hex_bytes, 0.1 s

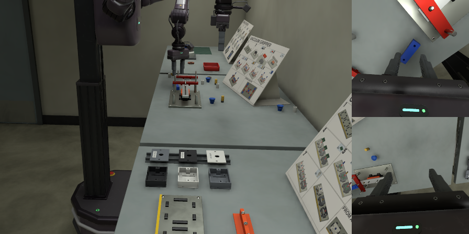R 180 234 1390, 0 100 0, -12 0 -99, 79. L 20 450 1829, 0 100 -1, -77 0 -64, 41. Base. Camera 1390, 1 36 93, 100 -2 0

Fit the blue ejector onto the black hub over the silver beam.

8008008008008008004817C880581E7FE8039AAA05800800800
